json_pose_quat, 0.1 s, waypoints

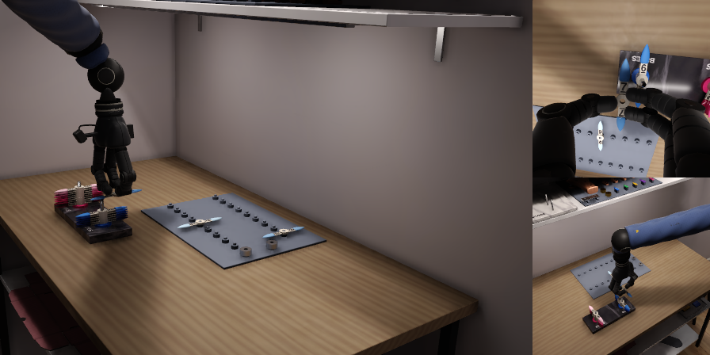R 537 -634 102, -5 -9 -100, 58 81 -10, 10, tips 0 -17 158, 15 15 160, -15 15 160. Base. Camera -592 -1293 534, 92 26 -29, 28 -96 3
{"arm": {"position": [0.537, -0.634, 0.102], "rotation": [0.009, -0.307, -0.950, 0.049], "gripper": 0.010, "thumb": [0.000, -0.017, 0.158], "index": [0.015, 0.015, 0.160], "middle": [-0.015, 0.015, 0.160]}, "base": [0.000, 0.000, 0.000]}

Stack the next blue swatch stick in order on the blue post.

{"arm": {"position": [0.537, -0.601, 0.096], "rotation": [0.012, -0.316, -0.948, 0.047], "gripper": 0.000, "thumb": [0.000, -0.013, 0.156], "index": [0.015, 0.011, 0.158], "middle": [-0.015, 0.011, 0.158]}, "base": [0.000, 0.000, 0.001]}
